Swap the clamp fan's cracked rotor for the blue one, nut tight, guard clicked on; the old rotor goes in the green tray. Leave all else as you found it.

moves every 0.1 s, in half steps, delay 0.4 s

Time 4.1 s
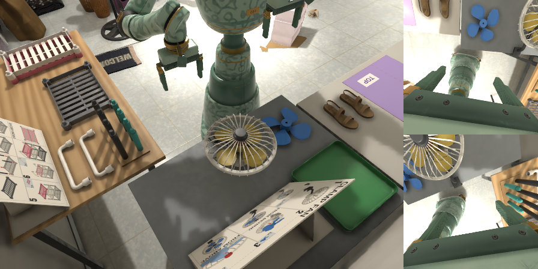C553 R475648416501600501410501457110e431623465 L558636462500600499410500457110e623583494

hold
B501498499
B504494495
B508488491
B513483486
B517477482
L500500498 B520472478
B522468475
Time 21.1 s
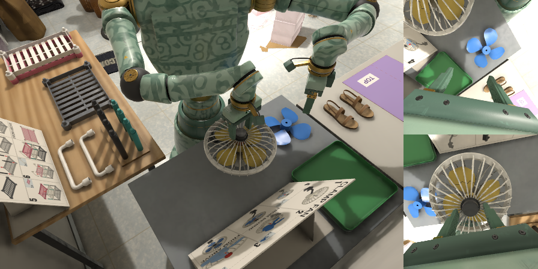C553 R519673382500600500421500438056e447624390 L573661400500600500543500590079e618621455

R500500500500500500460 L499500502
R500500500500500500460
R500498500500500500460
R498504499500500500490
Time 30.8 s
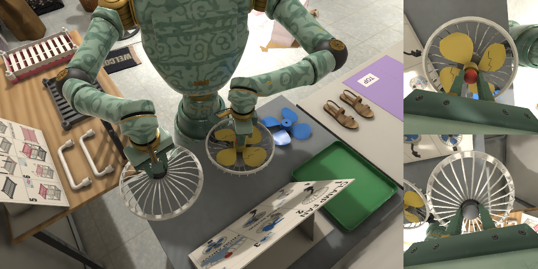C553 R460661343500600500421500438036e405621388 L518682381499600500484500599029e584627413

L502500497501394498500
L501500498500394497500e498482496
L501500498498394499500
L500500497498394499500
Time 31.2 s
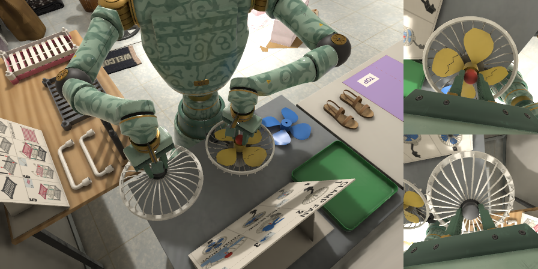C553 R460661343500600500421500439036e405621388 L518682381499600500418500558029e584622412

L500500497500394497500
L500500497500392497500
L500500497500396497500
L500500497498412499500
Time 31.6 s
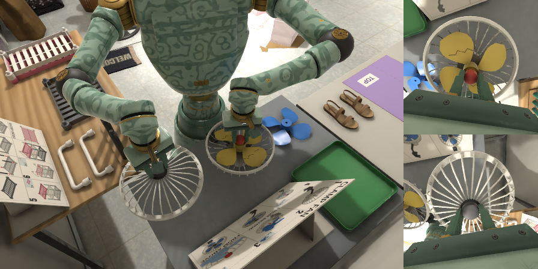C553 R460661343500600500421500438036e405621388 L518682381499600500401499483029e584617412

L500500497500432500500
L500500497500460500500
hold
hold
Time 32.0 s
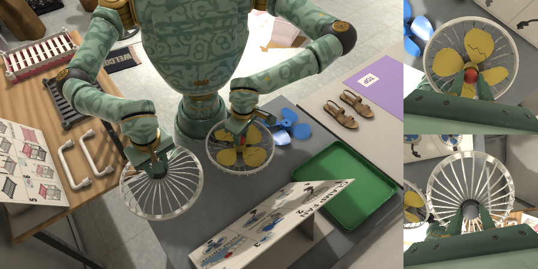C553 R460661343500600500421500438036e405621388 L518682381500600500442500418029e583612411

L500500500500500500500
hold
hold
hold
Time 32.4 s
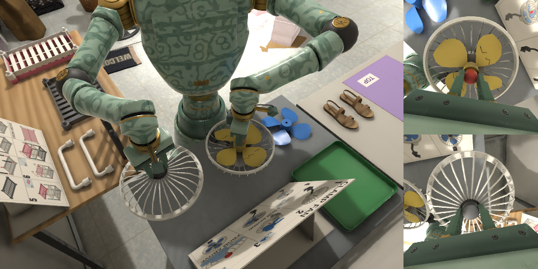C553 R460661343500600500421500438036e405621388 L518682381499600500471500404029e583609411

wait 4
L500500500500500500516
hold
hold
L499498502500516500500
L498498499500540500500
L500500497500568500500
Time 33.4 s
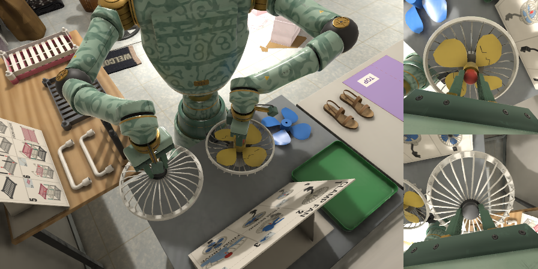C553 R460661343500600500421500439036e405621388 L519682381499600500471500404044e583609411

L500500500500590500500
L499500502500600500500
L499500502500604500500
L500500500500606500500
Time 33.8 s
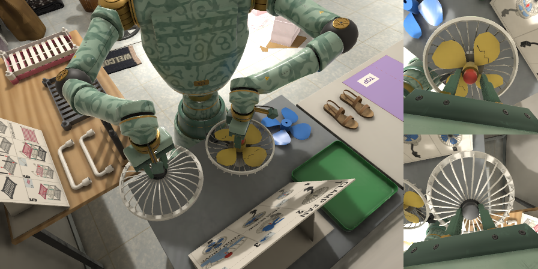C553 R460661343500600500421500438036e405621388 L518682380499600500458500409045e583610411

L502498501499604502500
L502498501499604502500e504528505
L500500503500604500500
L499500502500604500500
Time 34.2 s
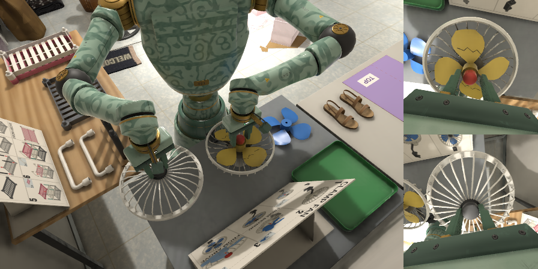C553 R460661343500600500421500438036e405621388 L518682380500600500408500460045e583614411

L499500502500604500500
L500500500500604500500
L500498500500604500500
L499500502500604500500e498528506
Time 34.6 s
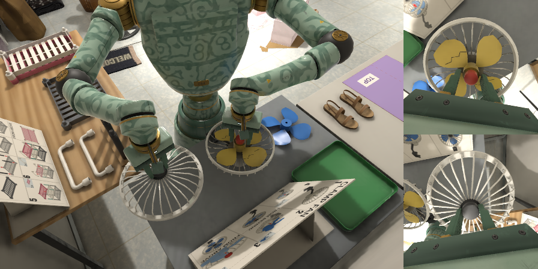C553 R460661343500600500421500438036e405621388 L518682380500600500407500537045e584620412

L499500502500604500500
L500500500500604500500
L500498500499604502500
L500500503499604502500
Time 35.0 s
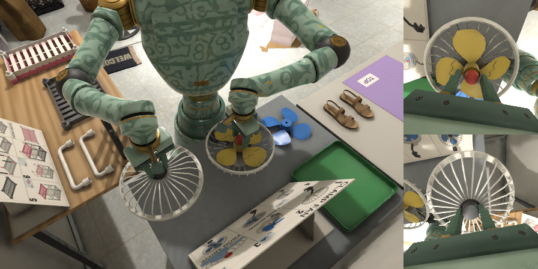C553 R460661343500600500421500438036e405621388 L518682380500600500461500592045e584624413

L502500501500604500500e495528506
L500500500500606500500
L499500502500606500500
L499498502500604500500
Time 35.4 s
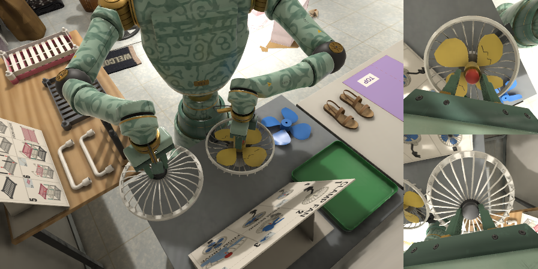C553 R460661343500600500421500439036e405621388 L518682380500600500538500593045e583630414

L499498502500604500500
L499500502499604502500e491530509
L500500500499604502500
L502500501500604500500
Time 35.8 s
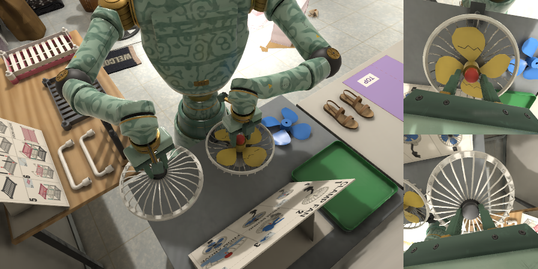C553 R460661343500600500421500438036e405621388 L518682380500600500593500538045e582635415

L502500501500604500500e489526509
L499498502500604500500
L499498502500604500500
L500500500500604500500e486528509
